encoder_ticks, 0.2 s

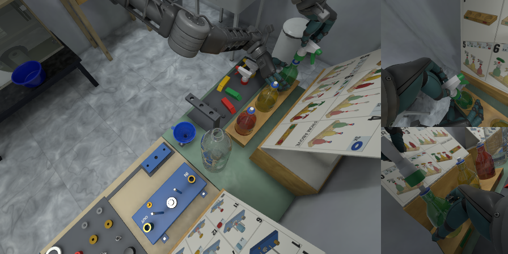R joints 74 -1 -120 78 11 -85 -166, 599 79 83, 77 43 -47, 49 -87 0, 94, tips 15 -8 124, 21 101 125, 4 101 125, -12 102 122. L joints 86 14 -85 78 54 -114 121, 604 83 254, 0 -1 -100, -42 -91 1, 11, tips 15 -32 124, 23 -58 125, 6 -57 125, -10 -44 56. Torso joints 385. Base. Camera 692 -522 710, -34 24 -91, 73 68 -9
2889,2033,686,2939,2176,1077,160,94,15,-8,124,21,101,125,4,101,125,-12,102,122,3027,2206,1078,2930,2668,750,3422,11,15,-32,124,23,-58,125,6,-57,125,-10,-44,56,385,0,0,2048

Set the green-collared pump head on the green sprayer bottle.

2889,2032,684,2935,2173,1081,162,70,15,6,124,21,89,126,4,89,125,-12,90,122,3027,2206,1078,2930,2668,750,3422,0,16,-54,117,22,-49,121,5,-45,119,-10,-44,56,385,0,0,2048
